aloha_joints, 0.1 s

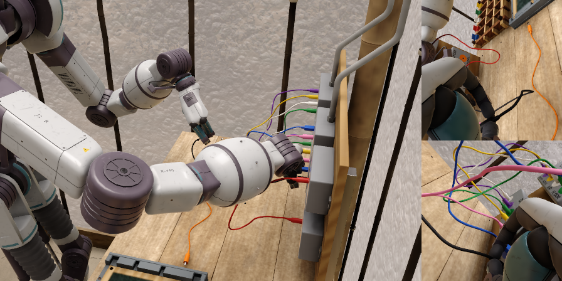R joints 72 32 -82 74 98 -30 -57, 813 -15 110, 35 14 -92, 20 95 23, 0, tips 24 47 133, 28 67 135, 9 54 85. L joints 22 22 -19 128 38 -88 -42, 545 91 186, 39 14 -91, -30 95 2, 0, tips 25 -43 134, 28 -69 135, 9 -56 78. Torso joints 569. Base. Camera 572 -1038 872, -1 85 -52, 100 2 0
[0.376, 0.389, -0.338, 2.232, 0.659, -1.531, -0.726, 0.00, 0.025, -0.043, 0.134, 0.028, -0.069, 0.135, 0.009, -0.056, 0.078, 1.258, 0.553, -1.433, 1.297, 1.715, -0.531, -0.991, 0.00, 0.024, 0.047, 0.133, 0.028, 0.067, 0.135, 0.009, 0.054, 0.085, 0.569, 0.000, 0.000, 0.000]

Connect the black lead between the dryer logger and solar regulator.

[0.377, 0.389, -0.338, 2.231, 0.659, -1.530, -0.726, 0.00, 0.025, -0.048, 0.132, 0.029, -0.064, 0.131, 0.009, -0.056, 0.078, 1.254, 0.547, -1.421, 1.278, 1.731, -0.542, -1.017, 0.00, 0.026, 0.064, 0.124, 0.031, 0.052, 0.126, 0.009, 0.054, 0.081, 0.569, 0.000, 0.000, 0.000]
